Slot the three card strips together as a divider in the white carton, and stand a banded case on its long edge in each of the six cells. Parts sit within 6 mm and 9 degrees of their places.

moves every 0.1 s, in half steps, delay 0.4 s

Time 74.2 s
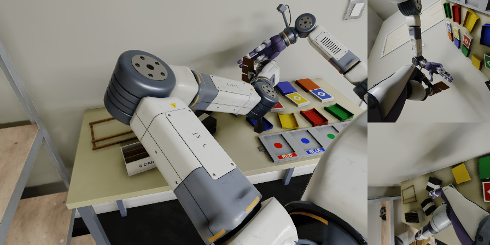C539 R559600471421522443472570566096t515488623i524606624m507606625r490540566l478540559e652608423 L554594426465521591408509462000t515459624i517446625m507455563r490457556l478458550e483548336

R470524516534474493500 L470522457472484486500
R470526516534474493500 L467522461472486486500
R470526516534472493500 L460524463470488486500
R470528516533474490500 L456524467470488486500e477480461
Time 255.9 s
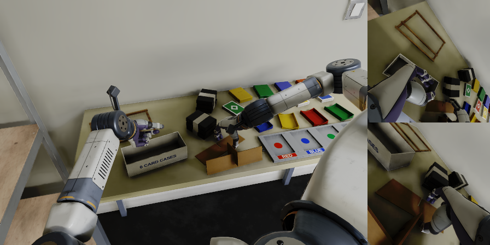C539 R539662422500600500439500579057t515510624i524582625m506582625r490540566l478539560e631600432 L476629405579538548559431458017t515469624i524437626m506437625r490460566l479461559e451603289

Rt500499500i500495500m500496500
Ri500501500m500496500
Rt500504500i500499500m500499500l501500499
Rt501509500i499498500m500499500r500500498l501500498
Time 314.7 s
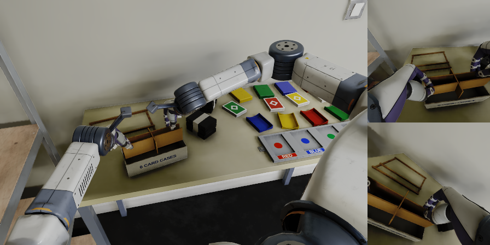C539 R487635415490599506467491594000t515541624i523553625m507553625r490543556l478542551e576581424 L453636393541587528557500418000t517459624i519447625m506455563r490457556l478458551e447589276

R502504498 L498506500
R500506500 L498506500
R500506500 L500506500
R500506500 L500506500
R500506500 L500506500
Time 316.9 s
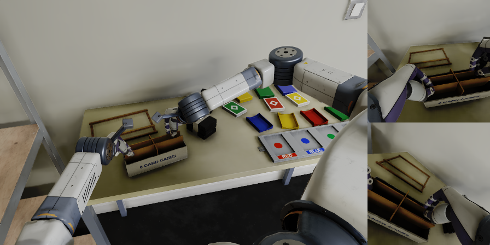C539 R487645415487599506462490592000t515540624i524553625m505553625r490543556l478542551e578586425 L453645393541587528554501416000t517459624i519447625m506455563r490457556l478458551e448594276

R500516500 L500516500
R500512500 L500512500t505482492i501520490
hold
hold
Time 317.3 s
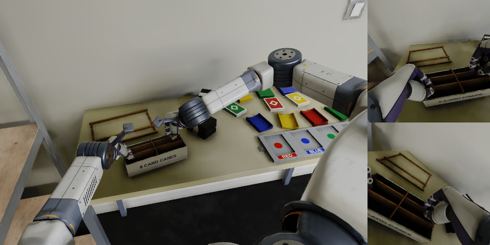C539 R487648416487599506462490592000t515540624i524553625m505553625r490543556l478542551e577588424 L453649393541587528554502416000t517459624i519447625m506455563r490457556l478458551e448594277

hold
hold
R500502500 L500502500
R500504500 L500504500
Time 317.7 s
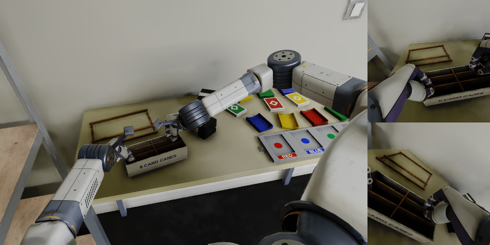C539 R487650416487599506462490592000t515540624i524553625m505553625r490543556l478542551e577589424 L453651393541587528554502416000t518460624i519448625m506455563r490457556l478458551e448595277

R500506500 L500506500
hold
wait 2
Rt501513495i498494498m500494497 Lt503486495i500516493
Rt500505499i499498499m500498499 Lt501495498i499505498
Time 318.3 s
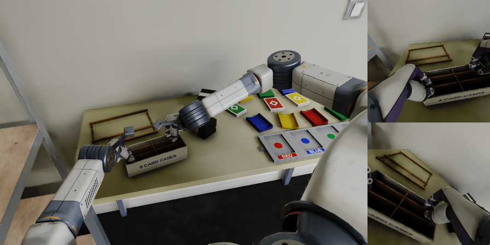C539 R487651416487599506462490592000t515540624i524553625m505553625r490543556l478542551e577589424 L453651393541587528554502416000t518460624i519448625m506455563r490457556l478458551e448595277

Rt500499500i500501500m500501500 Lt500501500i500499500
Rt500497500i501503500m500503500 Lt500503500i500497500
Rt500497500i500503500m500503500
hold
Li499499500m500500501r500500501l500500501
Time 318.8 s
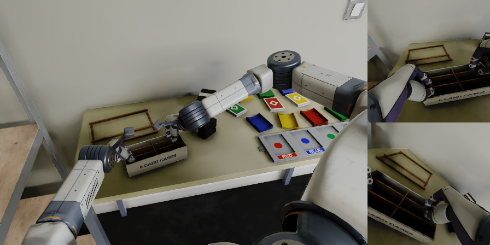C539 R487651416487599506462490592000t515540625i524554625m506554625r490543556l478542551e577589424 L453651393541587528554502416000t517461624i519447625m506455563r490457556l478458551e448595277

Lt499501500i498498500m500501505r500503503l500502504
Lt498501500i498498500m500500506r500503504l501503504
Li498498500m500500506r500500505l500501503
Li498499500m500500506r500500504l501502503
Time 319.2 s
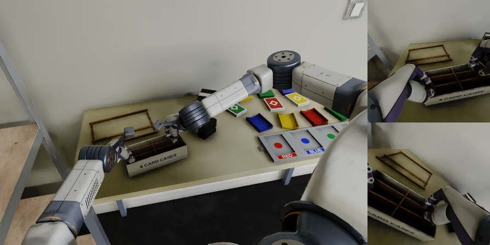C539 R487651416487599506462490592005t515537625i524557625m505556625r490543556l478542551e577589424 L453651393541587528554502416000t517463624i519444625m506455563r490457556l478458551e448595277

Lt499501500m500501505l501501503
Lm500500502r500500502l501501503
Lm500500502r500500502
Lr500500502l500500502
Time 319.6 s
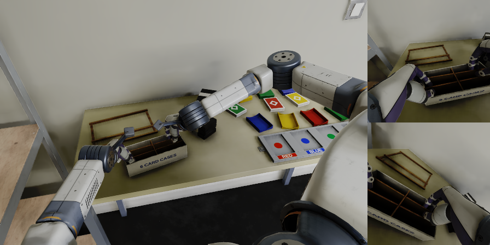C539 R487651416487599506462490592005t515537625i524557625m506557625r490543556l478542551e577589424 L453651393541587528554502416000t516464624i517442625m506456571r490459562l478460555e448595277

Lr500500502
R500498500 L500498500r500500502
R500494500 L500494500l500499501
R500488500 L500488500
R500484500i500501500r500499502l500500502 L500484500
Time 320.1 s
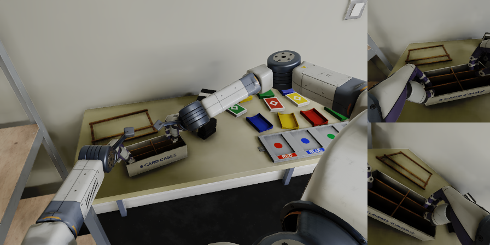C539 R487651416487599506462490592005t515537625i524557625m506557625r490543556l478542551e577589424 L453651393541587528554502416000t515464624i516442625m506456574r490459565l479462559e448595277

R500474500t500499500m500501500r500498506l501498505 L500474500
R500460500m501501500r500498504l501497506 L500460500
R500452500r500498507l500499503e502470502 L500452500
R500458500l500500502 L500456500
R500472500r500499504l500500502 L500472498
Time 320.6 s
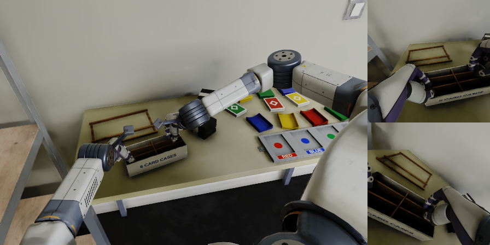C539 R487649416487599506462490592006t515537625i524558625m506557625r490543557l478542552e578588425 L453649393541587528554502416000t515464624i516442625m506456574r490459566l478461560e448594277

R500486500r500500502 L500486500
hold
Rl501500501
hold
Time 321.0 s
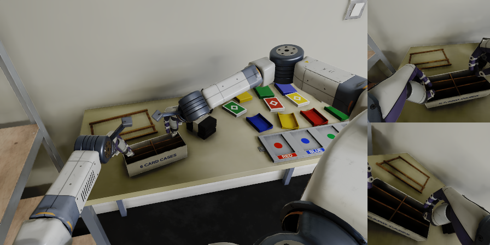C539 R487641416487599506462490592007t515536625i524558625m506558625r490540564l478540557e578583425 L453641393540587528554502416000t515465624i516442625m506456574r490459566l478461560e447592276

hold
Rl500499501 Lt500505502i500493502m499501504
Lt499519503i499477503m499499519
Lt500534501i503466501m498472543
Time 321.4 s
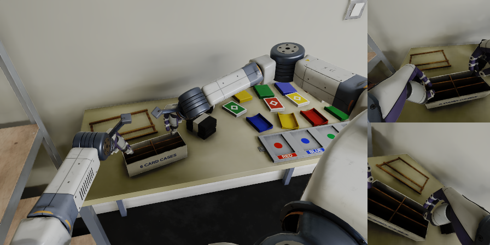C539 R487639416487599506462490592007t515536625i524558625m506558625r490540566l479540559e578583425 L453640393541587528554502416000t515465624i516442625m506456574r490459566l478461560e447591276

Lt500540498i507463498m499447545
Lt501531496i507473496m501446529
Li505486497m502463508
Lm502482500
hold
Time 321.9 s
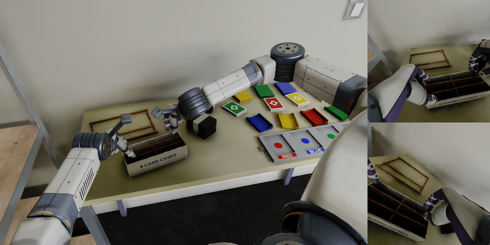C539 R487640416487599506462490592007t515536625i524558625m506558625r490540566l478539560e578583425 L453640393541587528554502416059t515495626i518408628m504433618r490459566l478461560e447591276

Rt500494500i500505500m500506500 Lt500495501i501506501m500506499
R504500511500498500500t500482500i500516500m500518500 L503498505498500498500t500488502i500512501m500511500
R511500525500492500500t500472500i499522501m500526501 L508496512497498495500t500485501i500513500m500512500
R525498550500484498500t500465500i500535500m500530501 L516490524491496492500t500487500i500511500m500512500
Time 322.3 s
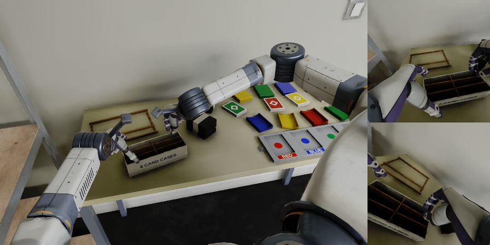C539 R487640416487599506462490592007t515536625i524558625m506558625r490540566l478539560e578583425 L453640393541587528554502416096t515512623i523395624m507394626r490459566l478461560e447591276

R536498573501478496500t501470499i500531499m500532500 L524486533488494487500t499490500i500511500m500512500
R546496593499472496500m500523499e589488532 L534480546483494482500t499488500i500512500m500512500e503480564
R551498602499468496500t500490498 L538478553480492480500t500497500i500499500m499500500
R552496604499466494500i500505499 L539476557478492479500t501492500i500501500m500501500r500500499l500500499
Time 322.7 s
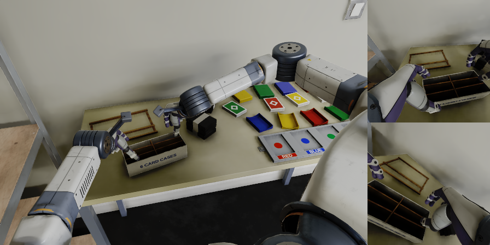C539 R489640419488599505457490590059t515509625i523582627m507584626r490540566l478539560e582583427 L454639395543587526555498417073t516497625i523409625m506408625r490459566l478461560e447591279

R552498606501466494500 L541476557478492477500t500498500i500505500m500505500r500501500l501500500
R552496606501466496500 L539476559478492477500t500497500i500504500m500505500
R552496606501466496500 L539476559478492477500t500497500i500505500m500505500
R552496604499466494500 L539478557478492479500t500494499m500502499r500500499
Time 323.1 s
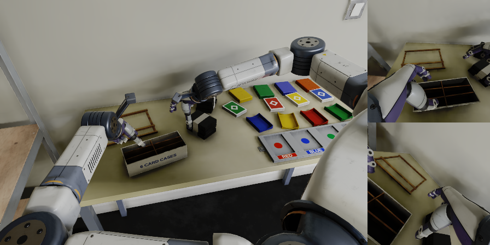C539 R499639438491600503440492580096t515489623i524604625m507606625r490540566l478539560e600581433 L461635404552583518558481421058t515489625i523415626m506415625r490459566l478461560e449588292

R552496606501466494500 L541478557478492477500t501487498i500506499m500506498r500500497l500500498
R552496606501466494500 L540478555480492478500t500498500i500502500m500502500r500500499l499500500
R552498606501466494500e518502502 L539478557480492478500t500504501i500499500m500500501r500500501e546484585
R552496606501466494500e502506500 L539478557478492479500t499507501i500498500l500500501
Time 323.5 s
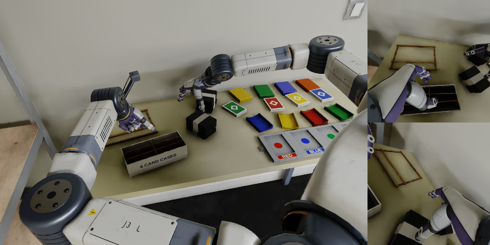C539 R509638458494600501424495564096t515488623i524606624m507606625r490540566l478539560e613582434 L470631414564577509557461428047t515484625i523422626m506421625r490460566l479461560e454586308

R549500602501468494500e486516499 L539478557478492479500
R545516589501470496500e473528501 L537480550481492482500
R535532570501476496500 L530482543485494485500
R522540541500486498500 L521488529490494488500
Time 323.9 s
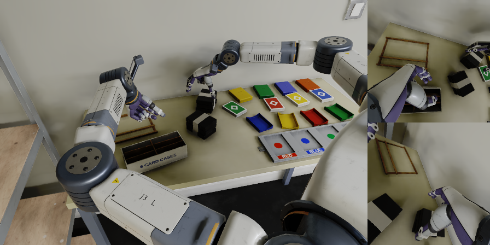C539 R519638478497600500411498546096t515488623i524606624m507606625r490540566l478539560e617582434 L478626425574567503554443438044t515483625i523423625m506423625r490460566l478461559e462583324

R507532518502494498500 L513494517493496493500
R502520502 L505498505
L502498500498500500500
hold
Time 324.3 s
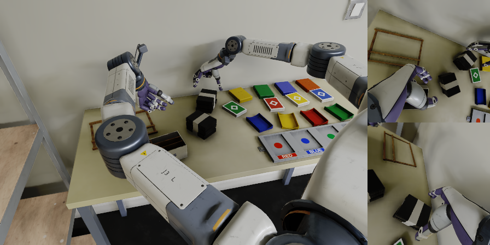C539 R526642492500600499405500532096t515488623i524606624m507606625r490540566l478539560e612588434 L484622433581559499549431447046t515484625i523423625m506423625r490460566l479461560e474581338

hold
hold
R500512500t500509501i500495501m500495500
R500526500
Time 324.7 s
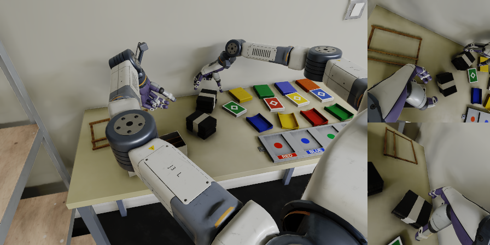C539 R526645492500600500405500531096t515488623i524606624m507606625r490540566l478539560e611589434 L485622434582558499549430448046t515484625i523423625m506423625r490460566l479461560e476581340

R500534498t500508501i500493501m500495500
R500532500t500506500i500494500m500495500
R500520500t500506500i500495500m500495500
R500508500t500505500i500496500m500495500
Rt500506500i500495500m500495500 L500500500
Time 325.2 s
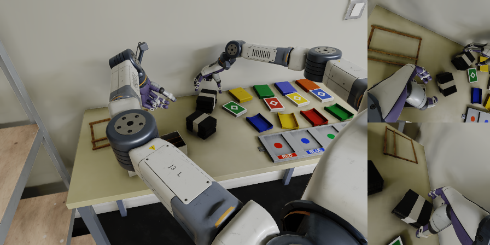C539 R526648492500600500405500531091t515496624i524601625m507602625r490540566l478539560e611591434 L485622434582558499549430448046t515484625i523423625m506423625r490460566l479461560e476581340

Rt500506500i500495500m500495500
Rt500506500i500495500m500495500
Rt500501500i500499500m500495500
Rm500495500
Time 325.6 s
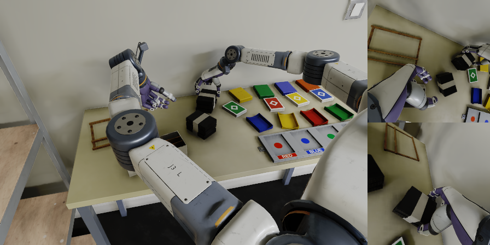C539 R526651492500600500405500531078t515502624i524595625m507596625r490540566l478539560e611592434 L485622434582558499549430448046t515484625i523423625m506423625r490460566l479461560e476581340

Rt500505500i500498500m500499500
Rt500512500i500495500m500497500r500500498l501501498
Rt501517500i499492501m500495500r500500497
Rm500493500l501501497
Rt501516499i499491500m500492499r500500497
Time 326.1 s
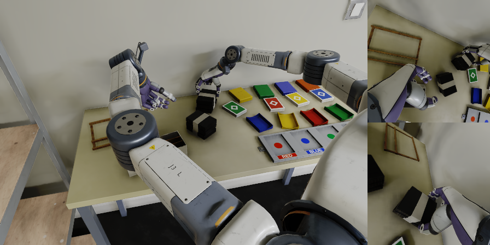C539 R526651492500600500405500531071t515505624i524591625m506591625r490540566l478539560e611592434 L485622434582558499549430448046t515484625i523423625m506423625r490460566l479461560e476581340

Rt501515499r500500497l501500498
R500494500l500500498
R500482500r500500497l500500498 L502500500
R499462494 L506500499498500500500
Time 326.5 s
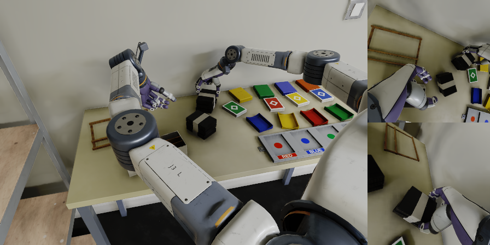C539 R526651492500600500405500531068t515507625i524590625m507591625r490540562l479540556e611592434 L485622434582558499549430448046t515484625i523423625m506423625r490460566l479461560e476581340

R497438485503498505500r500501497l500501498 L511502498
R493432462510498510500e554466505 L517502497496502499500
R492448431519498516500e586468501 L519504498494502499500
R487468402526496524500r500501498l500501498e596476497 L527504497493504496500
R486480389527496526500 L531506498492504498500
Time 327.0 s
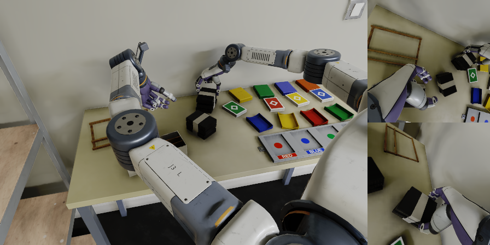C539 R526647491500600500405500531068t515507624i524590625m507590625r490540559l479540554e613590434 L486622434582558498549429449046t515484625i523423625m506423625r490460566l479461560e476581340

R482480388529494528500 L533506499494502499500
R480484386527494528500r500502499 L533510497494502499500
R482488386527494528500 L529512496495502497500
R482486386529496528500 L527512497
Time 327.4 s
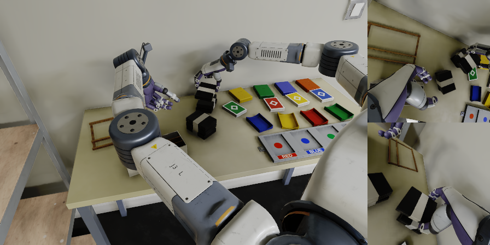C539 R524638479489598514405485529068t515507624i524590625m507590625r490541557l478542552e629585434 L490623433582556495547427451046t515484625i523423625m506423625r490460566l479461560e478582342

R483484394529496526500 L525512499
R483484403527496526500 L519510498
R486486420522496521500 L513508498
R490492439515498515500 L506506499
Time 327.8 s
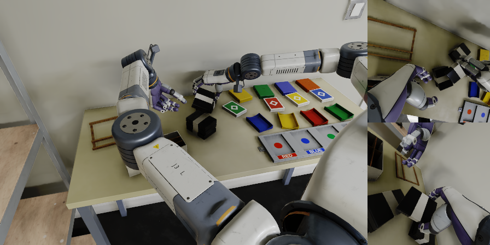C539 R520634458471590531409464521068t515507624i523590625m507590625r490543556l478542551e638590431 L496624432583555491545424453046t515484625i523423625m506423625r490460566l479461560e478583342

R494494468511500508500 L504504499
R497498485
R498500498502500502500
hold
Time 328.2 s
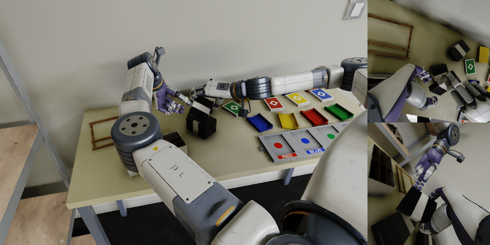C539 R516631441457578545416447511068t515507624i524590625m507590625r490543556l478542551e640600430 L499626432583555491545424453046t515484625i523423625m506423625r490460566l479461560e478584341

hold
L511506498t500494500i500504500m500505500
L521512496504502501500
L526516495t500494500i500504500m500505500
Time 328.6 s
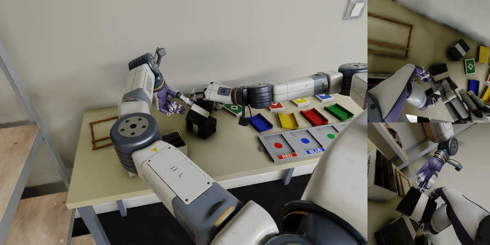C539 R515630438455576547417445509068t515507624i524590625m507590625r490543556l478542551e639602429 L500627432583555491545424453046t515484625i523423625m506423625r490460566l479461560e477584341

L521514496t500495500i500504500m500505500
L515508499t500496500i500504500m500505500
Lt500495500i500504500m500505500
Lt500495500i500504500m500505500
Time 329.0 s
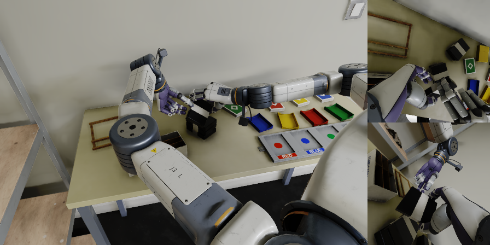C539 R515630438455576547417444509068t515507624i524590625m507590625r490543556l478542551e639602429 L502628431583555491545425452037t515479625i523426625m506427625r490460566l479461560e476585339

L500500500t500495500i500504500m500505500
Lt500495500i500504500m500506500
Lt500495500i500504501m500506500
Lt500500499i500504500m500500499
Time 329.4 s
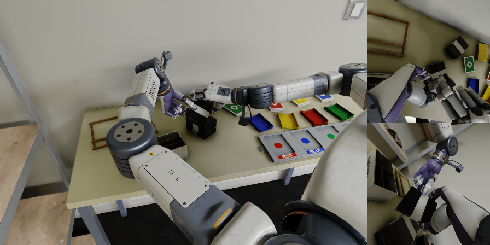C539 R515630438455576547417444509068t515507624i524590625m507590625r490543556l478542551e639602429 L504630431583556491545425451027t515474625i523431625m506433626r490460566l479461560e475586339

Lt500500499i500505500
Lt500496499i500502499m500503499
Lt501490498i500504499m500507499r500500499l500500499
Lt501485496i499506498m500509498r500500497l500500497
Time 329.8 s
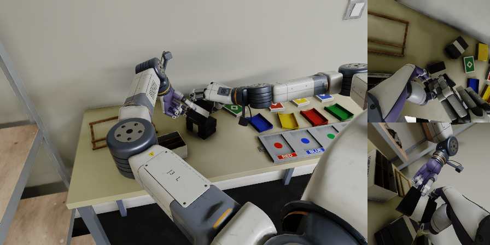C539 R515630438455576547417445509068t515507624i524590625m507590625r490543556l478542551e639602429 L504630431583555491545425451019t515470625i523436626m506437626r490460566l479461560e475586339

Lt501483495i499508498m500509497l501500497
Lr500500497
Rt500508500i500496500m500497500 Lm499509496r500500497l501499498
R500498500t500501500i500500501m500499500 L500498500l500500498
Rt500498500i500502500m500502500 Lr500500497l500500498
Rt500496500i500504500m500504500 Lr500500497l500500498
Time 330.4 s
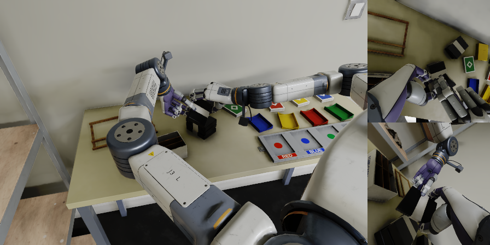C539 R515630438455576547417444509068t515507624i524590625m507590625r490543556l478542551e639602429 L504630431583556491545425451016t515469624i524437626m507438626r490460563l479461557e475586339

R503496496t500489500i500510500m500511500r500499502l500499501
R508488491t500483498i500514499m500515500r500496503l500500503 L498504502500500502500r500499497l500499498
R516476489498500498500i500510499m500511500r500499505l500499503 L490502500501504504500
R527462489495500495500t500493499r500499504l501498506 L483498494506508511500
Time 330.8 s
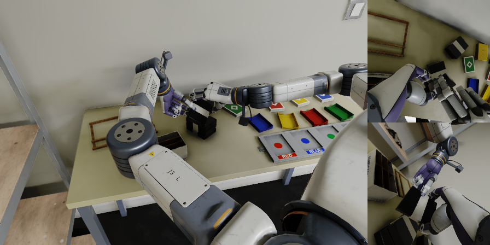C539 R515630438455576547417444509072t515505624i524592625m507592625r490543556l478542551e639602429 L504629431583555491545425451016t515470624i524437626m506438626r491460560l479460555e475586339

R529472516490500490500r499501505 L474490489509514518500r499499499l500499499e484478487
R521496557483500482500r500499505l500500503e513446505 L467486483511520525500e477472483
R511522596476502477500l500500502e498448508 L459482480513524527500e478472479
R506532611473502474500r500500502e492468509 L457482481514526529500r500498499e475474474
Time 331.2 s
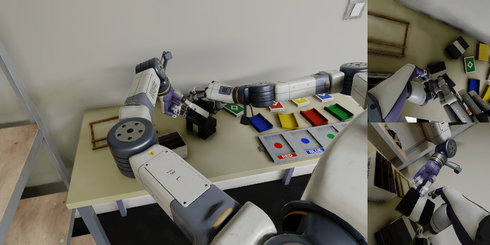C539 R517627437455576547417445510096t515489623i524606624m507606625r490541560l478541554e642599429 L503630431582557491546426450016t515470624i524437626m506438626r491459557l479459552e475585339

R506536611471502474500r500500501e471458512 L455484481516526530500e472476468
R506534609473502474500 L457482479516528530500
R508530614473504474500l501500501 L458482475514526529500
R506534611473504474500 L458482475514526531500
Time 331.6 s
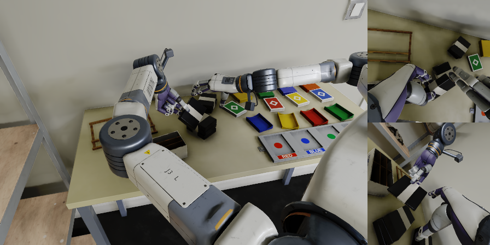C539 R522628448465586537411457516096t515488623i524606624m507606625r490540565l478540558e642591430 L496628428570570486549438439016t515470624i524438626m506439626r490459557l478458552e471580335

R506536611472502476500 L458484477514526531500
R506540609472502476500 L459484480516528530500
R504544599476502479500 L460486478514526529500
R503552578481502482500 L462492478513524527500
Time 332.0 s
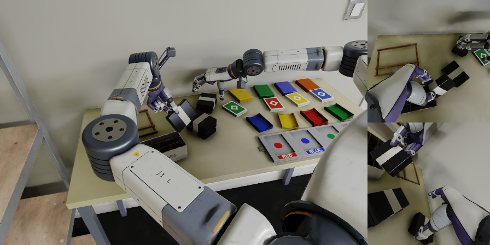C539 R524635469481596521406477524096t515488623i524606624m507606625r490540566l479539559e633584433 L487625423552584483548455424016t515470624i524438626m506439626r490457556l478458551e466576329

R504554550490502488500 L469504481510518520500
R505544526 L480518490508510512500e487500481
R504528509500500498500 L493522494503504507500
R502514502500500500500
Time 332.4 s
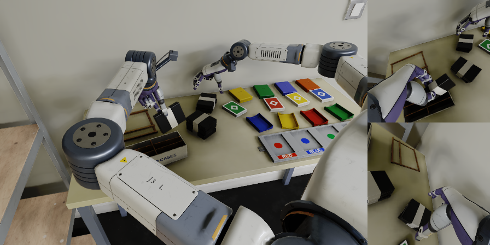C539 R525642488496600503404495527096t515488623i524606624m507606625r490540566l479539560e615589434 L479623419531594485541472413016t515470624i524438626m506439626r490457556l478458551e461573322

hold
hold
hold
R500512498t500505501i500495501m500495500 L500506502503504496500
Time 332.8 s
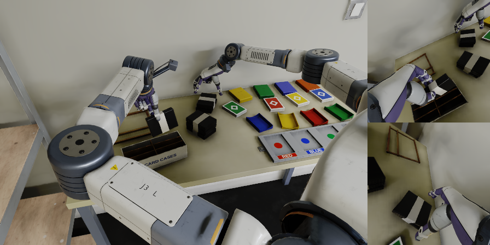C539 R526650492500600500404500528096t515488623i524606624m507606625r490540566l479539560e609592434 L475625417522597487537479409016t515470624i524438626m506439626r490457556l478458551e460574319

R502526498 L497512504503506496500
R502534498i500494501m500495500 L496520501503506496500
R500530500t500506500i500495500m500495500 L498522502503504496500
R500518500t500506500i500495500m500495500 L500520502
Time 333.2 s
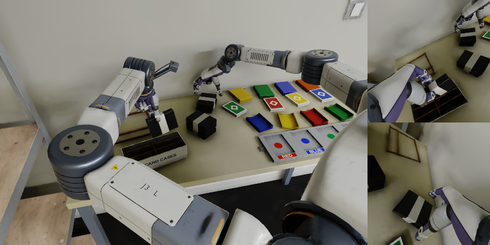C539 R526650492500600500404500528096t515488623i524606624m507606625r490540566l479539560e609592434 L475626417522597487537479409016t515470624i524438626m506439626r490457556l478458551e459574319

Rt500506500i500496500m500495500 L500514502500502498500
R500500500t500506500i500496500m500495500 L498512502
Rt500506500i500496500m500495500 L499510504t501484496m500510496
Rt500506500i500496500m500495500 L499510506
